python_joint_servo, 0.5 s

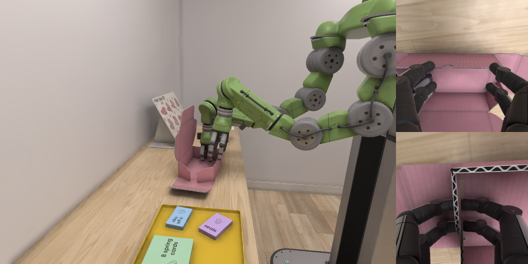R joints -10 14 34 56 132 131 61, 567 -110 -2, 1 0 -100, 14 99 0, 0, tips 18 -10 128, 18 5 128, -18 6 128, -18 -7 128. L joints -22 2 51 69 115 151 40, 519 26 98, 14 -2 -99, 15 99 0, 84, tips 18 50 147, 18 -50 147, -18 -50 147, -18 49 146. Torso joints 670. Base. Camera 499 916 418, 11 -96 -26, -99 -12 1
right.servo_j([-0.174, 0.252, 0.587, 0.980, 2.312, 2.287, 1.059])
right.gripper.move(0.000)
right.move_thumb(0.018, -0.010, 0.128)
right.move_index(0.018, 0.005, 0.128)
right.move_middle(-0.018, 0.006, 0.128)
right.move_ring(-0.018, -0.007, 0.128)
left.servo_j([-0.389, 0.032, 0.892, 1.200, 2.008, 2.637, 0.698])
left.gripper.move(0.084)
left.move_thumb(0.018, 0.050, 0.147)
left.move_index(0.018, -0.050, 0.147)
left.move_middle(-0.018, -0.050, 0.147)
left.move_ring(-0.018, 0.049, 0.146)
torso.move(0.670)
base.move(0.000, 0.000, 0.000)

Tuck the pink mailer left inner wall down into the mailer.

right.servo_j([-0.172, 0.262, 0.549, 0.967, 2.340, 2.245, 1.083])
right.move_thumb(0.018, 0.001, 0.123)
right.move_index(0.018, -0.013, 0.118)
right.move_middle(-0.018, -0.012, 0.117)
right.move_ring(-0.018, 0.011, 0.117)
left.servo_j([-0.302, 0.084, 0.857, 1.178, 2.076, 2.613, 0.655])
left.gripper.move(0.067)
left.move_thumb(0.018, 0.039, 0.141)
left.move_index(0.018, -0.041, 0.141)
left.move_middle(-0.018, -0.040, 0.141)
left.move_ring(-0.018, 0.039, 0.140)
torso.move(0.669)
